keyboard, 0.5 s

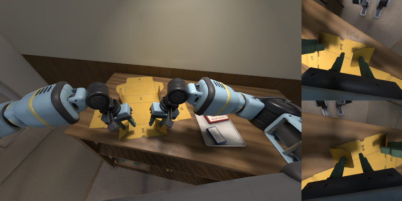R 26 425 258, -31 95 -4, -94 -31 -12, 44. L -105 422 245, 32 95 2, -94 32 -11, 44. Base. Head -7 46. Camera 480, 0 72 70, 100 0 0

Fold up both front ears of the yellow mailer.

R> a6 f32 s1 j1 L> d6 f32 w1 l1
